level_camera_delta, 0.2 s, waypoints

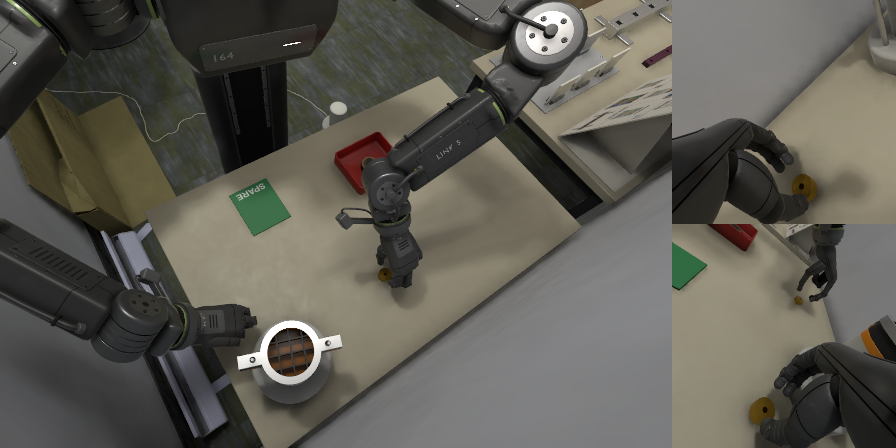R -117 680 113, 0 100 0, 98 0 20, 31, tips 13 18 104, 20 61 105, 6 61 106, -8 34 55, -18 32 50. L 171 680 220, 0 100 0, -53 0 85, 31, tips 13 -18 105, 20 -61 105, 6 -61 105, -8 -34 55, -17 -33 50. Base. Camera 722, 9 90 42, 99 -10 0

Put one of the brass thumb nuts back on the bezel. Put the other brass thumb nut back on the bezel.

R500508499500500500499t500500500i500500500m500500500r500500499l501500499 L500508500t500500500i500500500m500500500r500500500l500500500 B500500500
